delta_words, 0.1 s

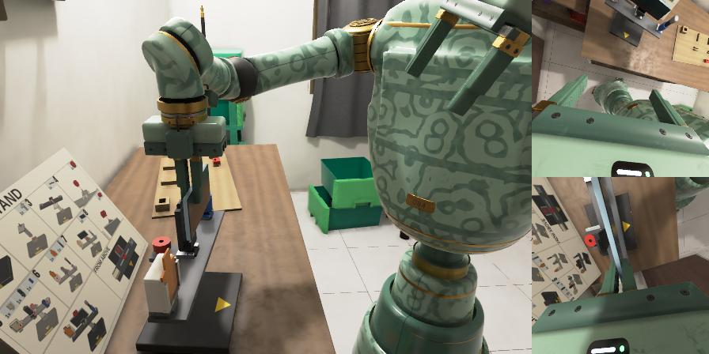R -117 250 516, 0 100 2, 100 0 -6, 7. L 211 72 463, -40 90 17, -8 -21 97, 110. Base. Camera 1302, 0 39 92, 100 0 0

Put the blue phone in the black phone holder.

R left 13 down 26 away 1 tipaway 0 close 7 L up 1 away 1 tipaway 0 B500500500
